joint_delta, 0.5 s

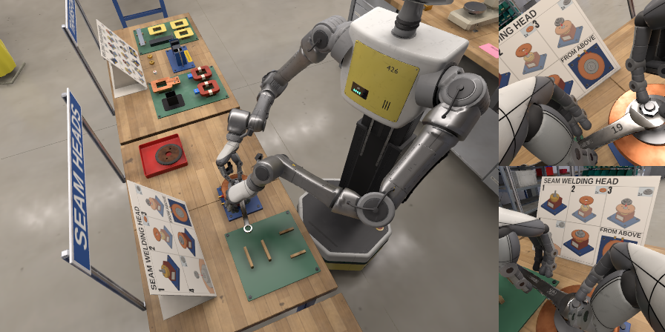R joints 5 38 -21 121 31 -56 60, 571 -225 137, 10 58 -81, 99 -17 1, 5, tips 16 34 134, 18 63 134, 7 47 75, -11 44 67. L joints 54 13 -68 89 25 -68 61, 625 -138 126, -5 -7 -100, -91 42 1, 26, tips 14 -26 135, 24 -68 135, 6 -68 136, -11 -68 132. Torso joints 858. Base. Camera 927 370 1121, -35 -49 -80, -75 65 -7

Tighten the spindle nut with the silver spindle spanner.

R475412507511334432600498t500503499i499501501m500500500r500500499 L546495492427608605349485t505472492i500500500m500500500r500500500 B500500500
